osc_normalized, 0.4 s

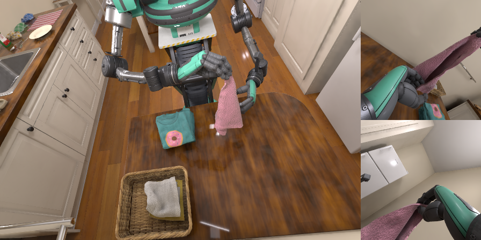R 458 100 1176, 35 82 -46, -22 54 81, 0, tips 15 49 121, 23 57 126, 3 56 126, -13 48 122, -28 51 109. L 415 126 971, 23 -96 -14, -97 -23 0, 25, tips 15 -27 124, 21 -67 126, 4 -67 125, -12 -67 121, -28 -70 109. Base. Camera 853 16 1556, -56 -13 -82, 7 98 -20

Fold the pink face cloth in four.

[0.000, 0.000, 0.000, 0.000, 0.000, 0.000, 1.00, 0.000, 0.000, 0.000, 0.000, 0.000, 0.000, 0.000, 0.000, 0.000, 0.000, 0.000, 0.000, 0.000, 0.000, 0.000, 0.016, -0.036, -0.004, 0.000, 0.000, 0.000, 0.72, 0.006, -0.070, -0.019, 0.000, 0.048, -0.018, 0.000, 0.020, -0.006, 0.000, 0.045, 0.000, -0.001, 0.045, 0.000, 0.000, 0.000, 0.000]
